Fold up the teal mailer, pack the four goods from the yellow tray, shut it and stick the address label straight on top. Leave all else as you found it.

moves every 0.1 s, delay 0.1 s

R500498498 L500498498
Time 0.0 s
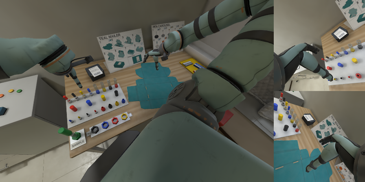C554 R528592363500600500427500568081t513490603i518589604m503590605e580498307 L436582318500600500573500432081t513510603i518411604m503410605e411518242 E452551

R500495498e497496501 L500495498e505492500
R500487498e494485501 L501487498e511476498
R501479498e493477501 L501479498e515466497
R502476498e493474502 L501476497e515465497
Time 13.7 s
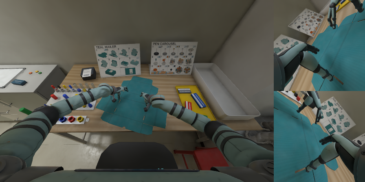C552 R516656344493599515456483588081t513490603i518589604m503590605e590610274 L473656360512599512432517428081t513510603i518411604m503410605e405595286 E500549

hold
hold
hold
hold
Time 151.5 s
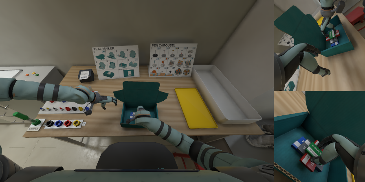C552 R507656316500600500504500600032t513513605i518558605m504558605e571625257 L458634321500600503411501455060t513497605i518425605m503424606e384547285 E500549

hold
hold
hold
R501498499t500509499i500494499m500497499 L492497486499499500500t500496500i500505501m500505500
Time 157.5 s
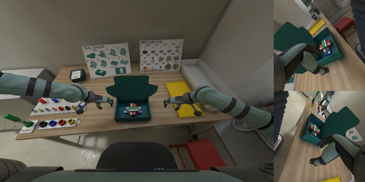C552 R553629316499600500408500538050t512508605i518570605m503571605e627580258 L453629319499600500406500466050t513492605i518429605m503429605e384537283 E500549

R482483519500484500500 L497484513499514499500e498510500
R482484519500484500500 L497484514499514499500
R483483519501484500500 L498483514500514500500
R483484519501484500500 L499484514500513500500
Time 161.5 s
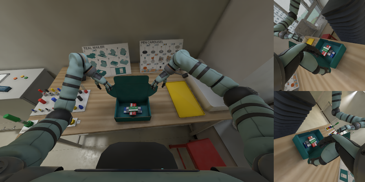C552 R536614344500600500408500461050t512508605i518570605m503571605e598575296 L451614341500600500406500533050t513492605i518429605m503429605e415600288 E500549

R499500516501483500500 L500499515501517500500e505475521
R490507508501488500500 L510507508501512500500e511487514
R482515499 L518515501e513501505
R484516495501505500500 L517516497501494500500e509511496
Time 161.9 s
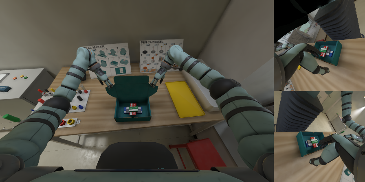C552 R534615350499600500420499440050t512508605i518570605m503571605e586572303 L453615347500600500416501555050t513492605i518429605m503429605e417590295 E500549

R489513494501514500500 L512513495500486500500e502516490
R494506493500517500500 L507506494500483500500e496514488
R497501493500517500500 L504500493501483500500
R498498494500517500500 L503498494501483500500
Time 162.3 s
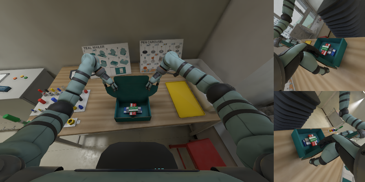C552 R529621348500600500411500454050t512508605i518570605m503571605e587577300 L458622346500600500408500540050t513492605i518429605m503429605e417596292 E500549

R498498494500517500500 L503498494500483500500
R497498493500517500500 L503498493500483500500
R497499492500517501500t501501500 L504499493500483499500
R496498491500517501500 L505498492500483499500t501498500
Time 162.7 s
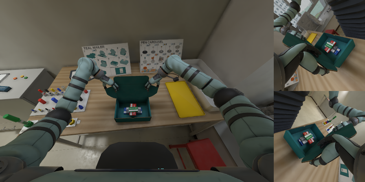C552 R528621346500600500402500479051t511507605i518570605m504571605e594580296 L459621344500600501401499515052t512493604i518429605m503430605e414602286 E500549

R495498490500516500500t502502500 L506498490500485500500
R496498493500509500500t503503500 L504498493500491500500t502496500
hold
Rt503504500 Lt502495500m500499500
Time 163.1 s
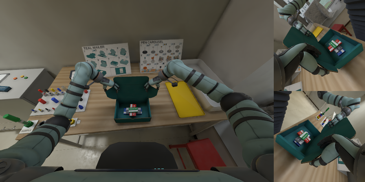C552 R526621344499600501400499499052t511506604i518570605m504570605e599581293 L461621341500600501400500495052t511494604i518429605m504430605e413606280 E500549

Rt503505500
R499499498500501500500t502505500i500497500m499497500 L502499498499499500500t502495500i500503500m500502500
R496499494500505499500t501506500i500495500m500495500 L504499494499495500500t501494500i500505500m500505500e504506497
R493499489500509499500t500506500m500495500 L506499490500491501500i500505500e505510492
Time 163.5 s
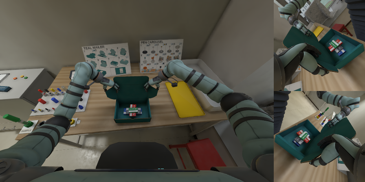C552 R526621343499600501400499500051t512506604i518570605m504570605e599581292 L461621341501600501400501493051t512493604i518429605m504430605e413606280 E500549

R493500487500511500500i500495500m500495500 L508499489500490501500i500505500m500505500
R492499488500511500500i500495500m500495500 L508500489500490500500t502494500i500505500m500505500
R492499491499507500500t502501500i500495500m500495500 L508500492500494500500t502499500i500505500m500505500
R492499495i500494500m500495500 L508499495i500505500m500505500
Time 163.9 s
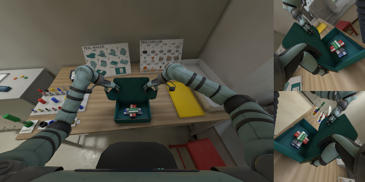C552 R523621339500600501401500516043t511507604i518564606m504563605e602582290 L464622337500600501402500478043t511492604i518436605m504437605e414611275 E500549

R492499496i500494500m500495500 L508499496i500505500m500505500
R492499496t501502501i500494500m500495500 L508499496i500505500m500505500
R493499496500499500500i500494500m500495500 L507498497500501500500t501497501i500505500m500505500
R494499497500498500500t501503501i500494500m500495500 L507498497500502500500i500505500m500505500
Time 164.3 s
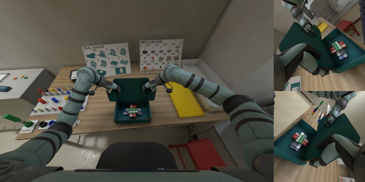C552 R520622337500600500402500518041t512503604i518556606m504557605e601582291 L467622336500600500403500476041t512496604i518443605m504443605e415611275 E500549

R494499498500497499500t501501500i500494500m500495500 L506499497500503500500i500505500m500505500
R495499498500497499500t501500500i500494500m500495500 L505499498t501498500i500505500m500505500
Ri500494500m500494500 L503499499500502500500i500505500m500505500
Ri500493500m500494500 Li500505500m500505500
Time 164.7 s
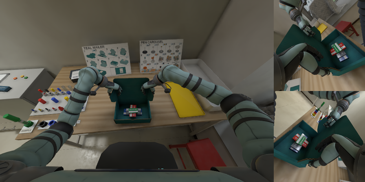C552 R518622337500600500401500515036t512501604i518549606m504551606e599582292 L469622335500600501402500479036t512497604i518449605m504449605e416611276 E500549

R500499499i500494499m500494499 Li500506500m500505500
Rt501503500i499497499m500499499 L500498499i500506500m500505500
R501499499t501515500i499493496m500498498 Lt500496501m500501500
Rt502527498i498487493m500495497 L500499499t501484500i499507497m500502498
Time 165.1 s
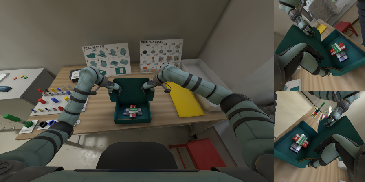C552 R518622336500600500401500515030t512501604i518542605m504544605e599582292 L469622335500600501402500480030t512498604i518455606m504455606e416611276 E500549

Rt502534495i498484491m500492496 L500499499t502472497i499513493m500505496
Ri499490494 Lt503465493i499515490m500508495
Rt502524492i498490495m501488497 Lt502473493i498509493
Ri498489494 Lt502477492i498510496m501510498
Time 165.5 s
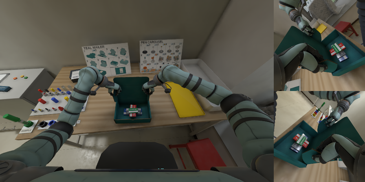C552 R518622337500600500401500515001t513521604i517531599m504538601e599582292 L469622335500600501402500480002t513479603i517468600m504460602e416611276 E500549

Rt502523492i498487493 Li498513494
Rt502525491i498488492 L500498499t502478492i497515492m501508499
Rt503527490 Lt503474490m501507497
Lt503472489
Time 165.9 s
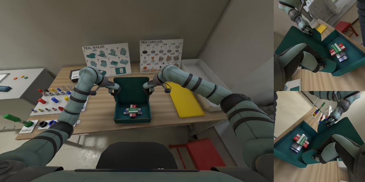C552 R518621337500600500401500514000t513521604i516530601m504532602e599582292 L469622335500600501402500480000t513478604i517469601m504466603e416611276 E500549

Lt503471488i498512492
R498500499500502500500 L503500499499499500500
R497501497501503500500 L505502497500499500500
R499504491507501501500 L503505491506499500500
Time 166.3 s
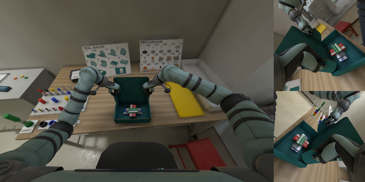C552 R518622337501600500401501516000t513521604i516530600m504532602e599582292 L469622335500600500402500480000t513478604i517469601m504466603e416611276 E500549

R500506486513500501500 L501507486513500500500e508521472
R501507483515500501500 L501508483516500500500e511524465
R500508483516500501500 L501509483516500500500e511522463
R500510484516500500500 L501510485516501501500e512520461
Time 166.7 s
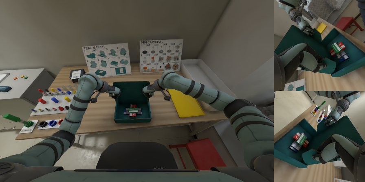C552 R517624332500599516401497517000t513521604i516530600m504532602e603586287 L470624331500599516402503479000t513478604i517469601m504467602e419618267 E500549

R500511486516499500500 L500511486516501501500e513517459
R500511486516499501500 L500512486516501500500e513515456
R501511486516499501500 L500512486515501501500e512512456
R501511486515497499500 L499512487515503502500e508508461
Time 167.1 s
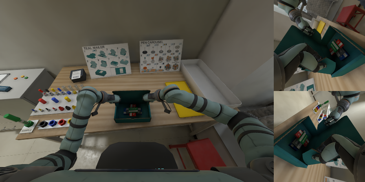C552 R518628327499592539401493515000t513521604i516530600m504532602e606595277 L470628325499592539402507482000t513478604i517468601m504467602e424626249 E500549

R502510488514494497500 L497511489514505504500e503505466
R503510490512492495500 L496511490512507505500
R503508491510492495500 L497509491510508506500t503472489m501506496
R501505494506495497500 L498505495505506504500
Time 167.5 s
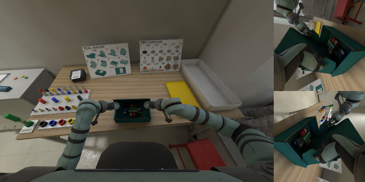C552 R519633322499582558400495505000t513521604i516530601m504532602e608601268 L469633321498582558401505490000t513478604i517468601m504467602e425628234 E500549

L499501498
Ri498487491
hold
Rt502519494i498491494m500497498
R502498500t501506499i500497498m500499499
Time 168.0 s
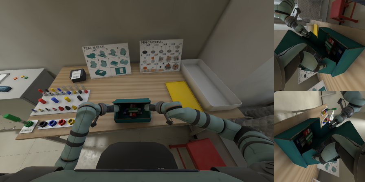C552 R519634321499578562400498501000t513521604i516530601m504532602e609601266 L469634319498579561400501496000t513478604i517468601m504467602e423628232 E500549

R504498499500501501500t500499500i500501500m500501500
R504498499t500499500m500501500
R505498499500501501500t500498500i500501501m500501500 Lm501507495
R506499499t500497499m500502499
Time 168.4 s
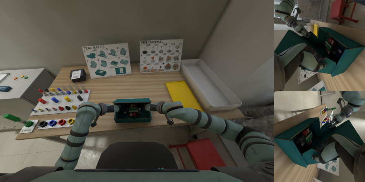C552 R520634321498579562400497502002t513520604i517534602m504535603e610601266 L469634319499579561400502496000t513477604i517468602m504466603e423628232 E500549

R506497498500502501500t500495500i501507501m500507500
R505490492500502501500t500492500i501523502m499523502
R503483486500502501500t500489501i501530499m499529499 Lt503474490i497514490m501508494
R502479484499502501500t500486501i500530499m499526500
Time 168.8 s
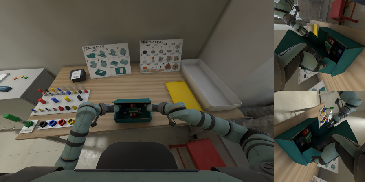C552 R522631318499579562400495504024t513513604i518549605m504551605e612600263 L469634319498579561400502496000t513477604i517468602m504466603e423628232 E500549

R506480485498502502500t500484500i500521500m500518500
R522487491496504503500t500485500i500516501m500515501
R535491499494507504500t500487499i500515501m500516501
R531484507494508506500i500508501m500513500
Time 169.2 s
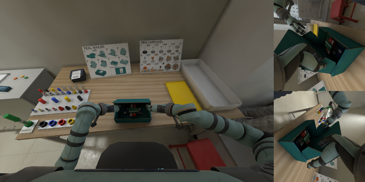C552 R527625313499581559401492508066t513497605i518576605m503575605e618596260 L469634319499579561400502496000t513477604i517468601m504467602e423628232 E500549

R519476513494509507500i500506500
R507475515493510507500
R500476515493510507500
R495477515493510507500t500501500e494501514
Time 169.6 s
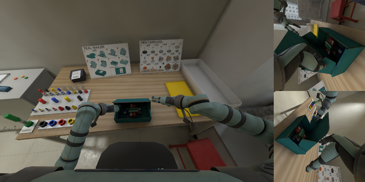C552 R536615319497587549405483525081t513490603i518586605m504588605e624585259 L469634319498579561400501495000t513477604i517468601m504467602e423628232 E500549

R492478514494510507500e490504516
R491478513494510507500
R487480512494510507500
R474487506495511507500
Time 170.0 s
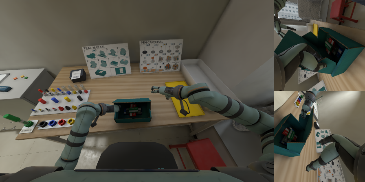C552 R533606325494591541412476542081t513491603i518586605m504588605e621585266 L469634319498579561400501495000t513477604i517468601m504467602e423628232 E500549

R461493500495511508500
R456495498496510508500
R456495497496510508500
R456495497495511508500
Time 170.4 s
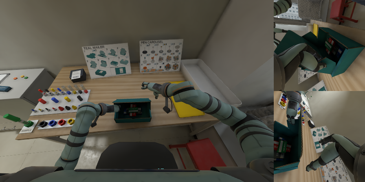C552 R517604326490593535424470557081t513491603i518586605m504588605e608594277 L469634319498579561400501495000t513477604i517468601m504467602e423628232 E500549

R456496497495511508500 Li498513491m501509494
R457496497496510507500
R461496497496509507500
R477496498
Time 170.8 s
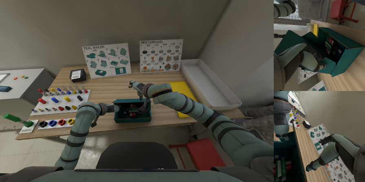C552 R497603325484594530438467571081t513491603i518586605m504588605e586603285 L469634319498579561400501495000t513477604i517468601m504467602e423628232 E500549

R494498499500502501500
hold
hold
hold
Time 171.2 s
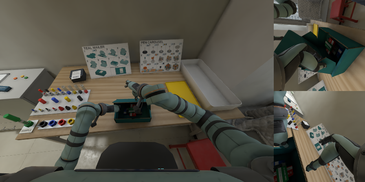C552 R494602325483594529441466574081t513491603i518586605m504588605e579605286 L469634319498579561400501495000t513477604i517468601m504467602e423628232 E500549

R500499499500500501500 Lt503474491
R501499500498503504500 L498499499501499499500t501487497i499506496m500504497
R501500500496507507500 L496499499t500501500i500499500m500500499
R501500500496508509500 L496499499501499499500m500499500
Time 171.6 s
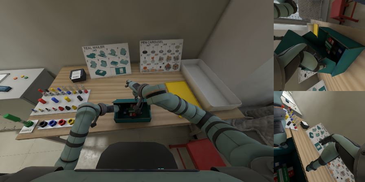C552 R494603325480594528445466576081t513491603i518586605m504588605e580605285 L469634319498579562400502495000t513478604i517468601m504466602e423628231 E500549

R501500500496508509500 L495499499501498499500t500501500i500499500m500499500
R501500500495509509500 L495498498500498499500t500501500i500498500m500498500
R501501500495509509500 L496497497500499499500t500503500i500496500m500497500
R502501500496508509500 L498490492500499499500t500507500i501485502m500486502
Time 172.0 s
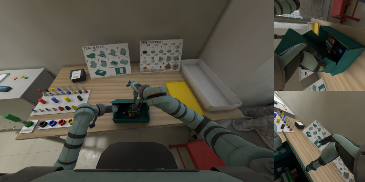C552 R494603325470592524461465585081t513491603i518586605m504588605e578610281 L467634319498578562400504492003t513480604i517465602m504464603e423627230 E500549

R502500500496508509500 L499482486500498498500t500510500i501477503m499470503
R502500499496509509500 L500479484499498498500i501481503m500479501e500500494
R502500500496509509500t501500500 L497480484498498498500t500503500i500485502m500486500
R501501500496509509500 L481486489497496497500t500499500i500492501m500496500
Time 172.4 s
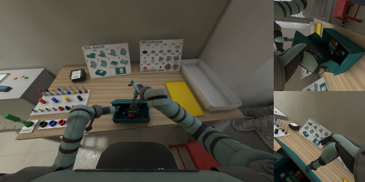C552 R495604326460589523478467592081t512491603i518586605m504588605e576615275 L466627313499579561401506490035t513489604i518444605m504439605e422627227 E500549

R501501500496509508500t501500500 L466494495494495496500t500497500i500495500e476492494
R500501500495508508500 L466503503491501495500t500496500e470490506
R500502499495508508500 L474509512489508494500e467488520
R501508493497505505500 L482512520489511494500i500499500e472488530
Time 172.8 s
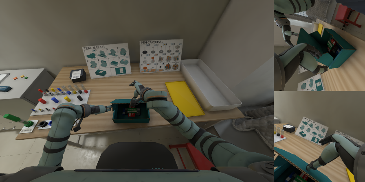C552 R495605326452585522494472596081t513492604i518586605m504588605e573618271 L454627313504585552401511488037t513486604i518437605m504437605e412624227 E500549

R501514487498501502500t500499499 L487513526489510494500e481489536
R502516484498500500500 L492514533490507493500e492492540
R502516483497500500500t500499499 L497514540492505492500e502494544
R502517484497500500500t500500499 L499515545492504492500e509493548
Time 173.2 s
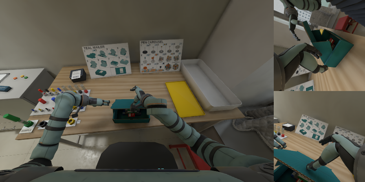C552 R495611321450584520498476597081t514493603i518586605m504588605e573622264 L449634326520591536402521499036t513485604i518437605m504436605e404619242 E500549

R501518484498500500500t500502500 L501517547492503492500e514491551
R501518485497500500500 L506518545492503493500e518489551
R501519487497500500500t499501500 L510519541493503493500
R501520489497500500500t499500500 L519520532494503493500
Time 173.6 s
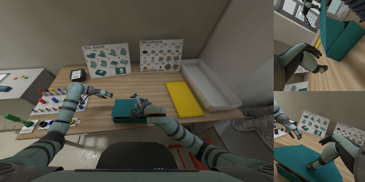C552 R495619314450585516498480598078t514496603i518586605m504588605e576624256 L450642346533592522406534501036t513485604i518437605m504436605e410615265 E500549

R501520490496500500500 L529520522496503494500
R502520491496500500500 L539518511497502495500
R502521490497499500500 L546514503497501496500
R501521490497499500500t498500500e508500493 L550510499497501497500
